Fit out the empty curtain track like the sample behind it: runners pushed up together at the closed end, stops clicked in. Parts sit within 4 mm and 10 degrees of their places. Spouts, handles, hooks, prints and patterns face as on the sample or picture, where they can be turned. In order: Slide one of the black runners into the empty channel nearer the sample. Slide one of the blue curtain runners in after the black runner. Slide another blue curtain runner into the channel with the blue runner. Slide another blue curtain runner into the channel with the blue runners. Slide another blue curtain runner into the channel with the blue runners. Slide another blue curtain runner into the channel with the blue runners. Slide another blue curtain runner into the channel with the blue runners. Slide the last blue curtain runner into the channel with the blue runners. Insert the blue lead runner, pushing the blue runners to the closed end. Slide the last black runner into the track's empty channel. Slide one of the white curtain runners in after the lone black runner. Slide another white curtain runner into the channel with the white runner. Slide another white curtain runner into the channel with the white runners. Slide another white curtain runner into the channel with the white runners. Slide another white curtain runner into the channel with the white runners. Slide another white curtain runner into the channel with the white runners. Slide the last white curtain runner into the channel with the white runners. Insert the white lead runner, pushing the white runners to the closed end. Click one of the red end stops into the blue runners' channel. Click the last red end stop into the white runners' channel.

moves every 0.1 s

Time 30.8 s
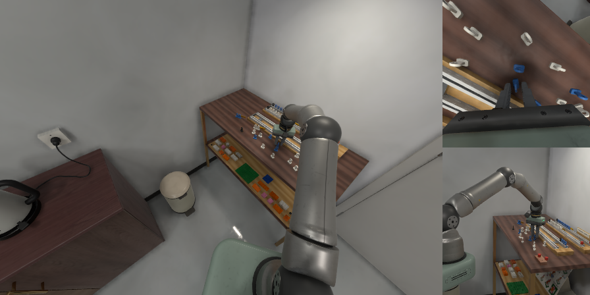C550 R585679405500600499403500523022e569580326

R500502500
hold
R500500500
R500499500500500500478
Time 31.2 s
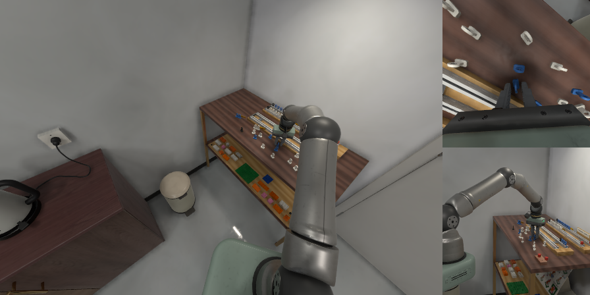C550 R585679405500600500403500523022e569580326

hold
R500500500
hold
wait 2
R501490500500497500500
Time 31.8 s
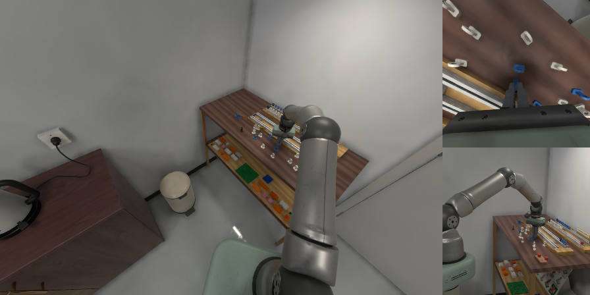C550 R585679405500600500403500523004e569580326

R504480498500494500500
R516476491500489500500
R529479484500484500500
R539485479500482500500
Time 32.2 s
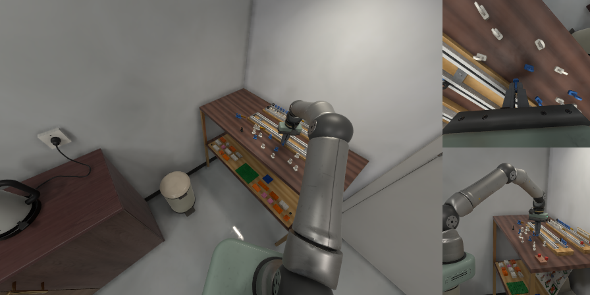C550 R592670402500600500400500507004e573574322

R544490476500482500500
R545492475500482500500
R546492474500482500500
R546491475500482500500
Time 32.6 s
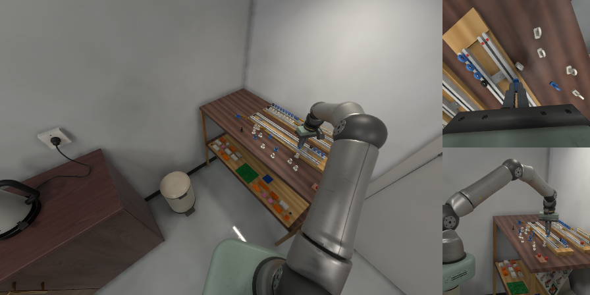C550 R612666391500600500402500479004e585569313

R546492475499482500500
R546492475500482500500
R546492475500482500500
R545493475500482500500
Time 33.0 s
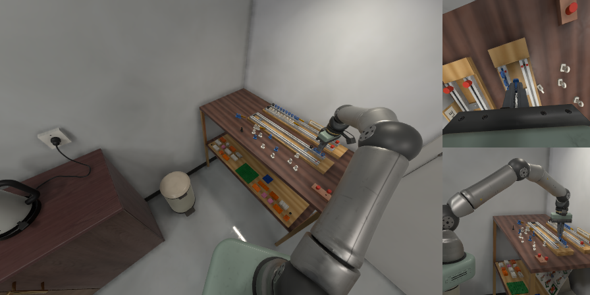C550 R633662380500600500412500453004e596568305

R540498478500483500500
R528511485500488499500
R514523493
R504525498500499500500
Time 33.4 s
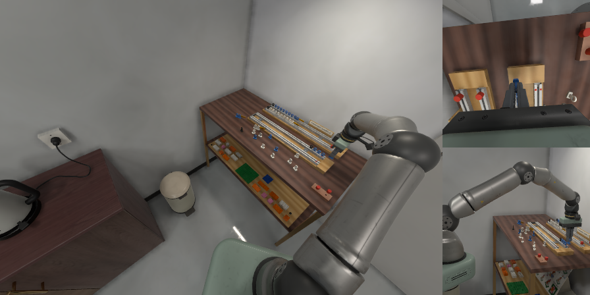C550 R645666373500600500422500438004e603572302

R501521499
R500513500
hold
hold
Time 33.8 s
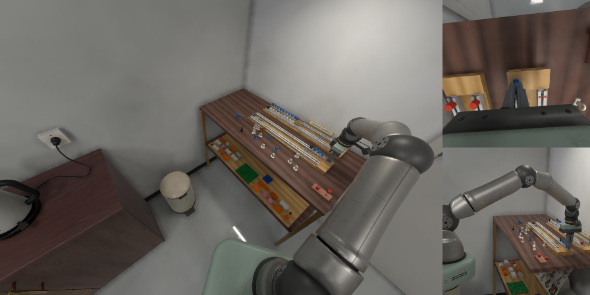C550 R646672373500600500422500438004e604575303

hold
R498502502
R496504505
R493503509
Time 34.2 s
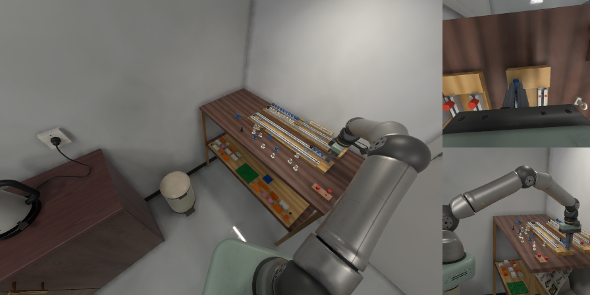C550 R645673375500600500422500438004e604576304

R491501512500499500500
R489501515
R488500515
R492500510
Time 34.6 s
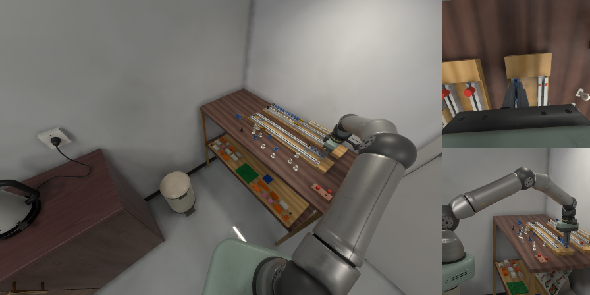C550 R640673381500600500422500437004e602578307

R497500504500500500518
hold
hold
hold
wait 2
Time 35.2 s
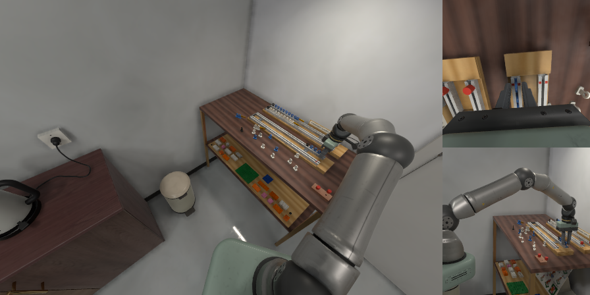C550 R639673381500600500422500437022e601578308

R500489500500499500500
R497477501500497500500
R485472504500494500500
R471476508500490500500
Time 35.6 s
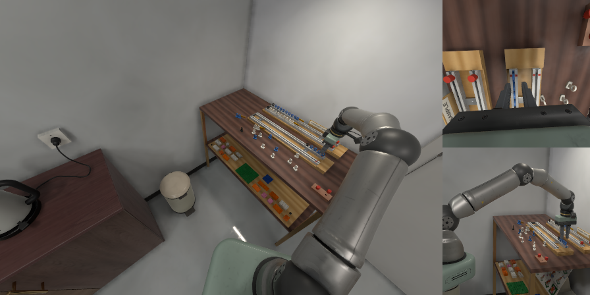C550 R635664382500600500427500432022e599573307

R458489511500489500500e486484501
R451502513500490500500e485490505
R448508515500490500500
R447509515500490500500
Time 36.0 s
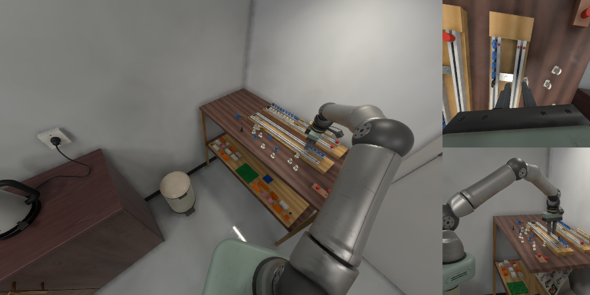C550 R613664388500600500439500421022e592568308

R448508515500491500500
R448508515500491500500
R447509515500490500500
R450509513500491500500
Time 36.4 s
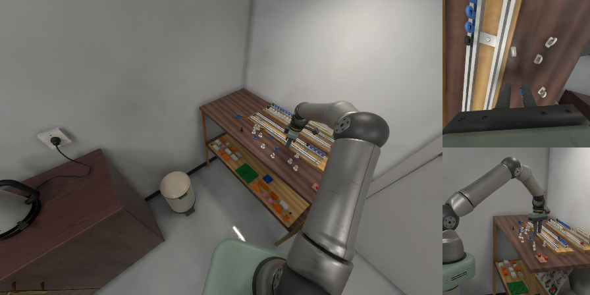C550 R590668394500600500451500413022e582567314

R461510511500493500500
R475510507500494501500
R489507503
R498503501500499500500
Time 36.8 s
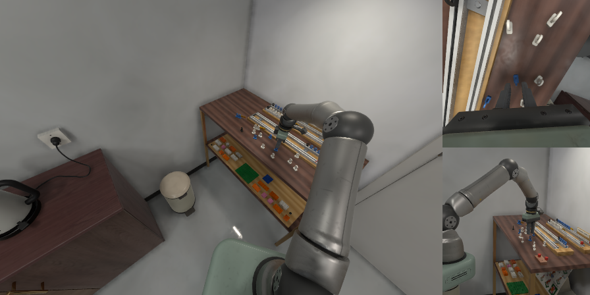C550 R580672397500600500457500410022e578569317

hold
R500500500
R500502500
R500513500500501500500
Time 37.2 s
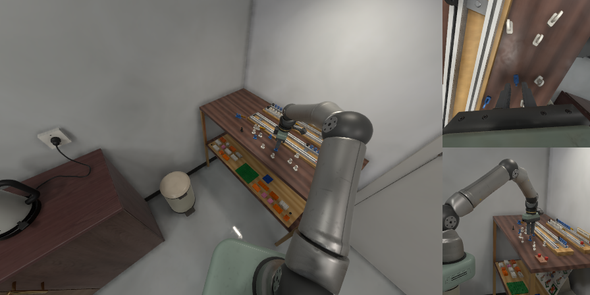C550 R580673397500600500457500410022e578570318

R500523499500502500500
R500518500
R500508500
R500502500
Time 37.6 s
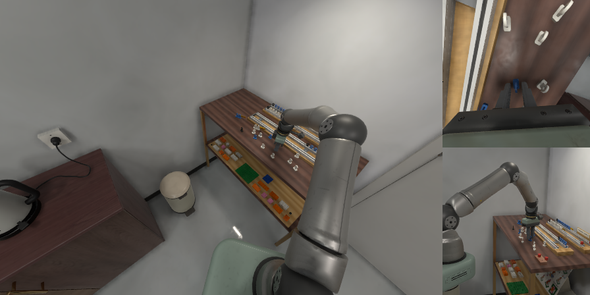C550 R581679397500600500456500410022e578573320

hold
R500500500500500500478
hold
hold
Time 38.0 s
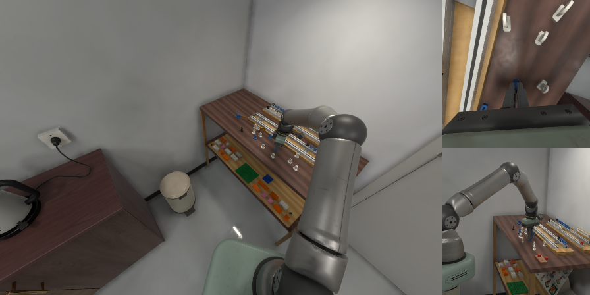C550 R581679397500600500456500410004e578573320

hold
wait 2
R502491499500502500500
R507482497500503500500
R522481492500505500500
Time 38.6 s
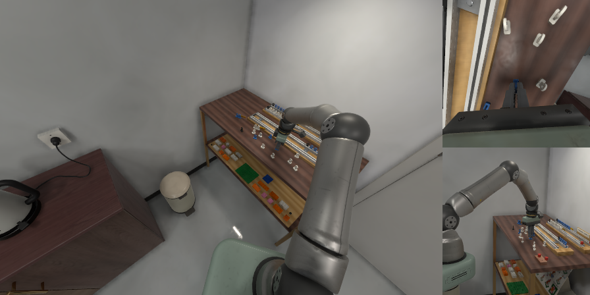C550 R582675396500600500454500411004e578571318

R538485486500508500500
R547488483500509500500
R547489482500508500500
R547490482500508500500
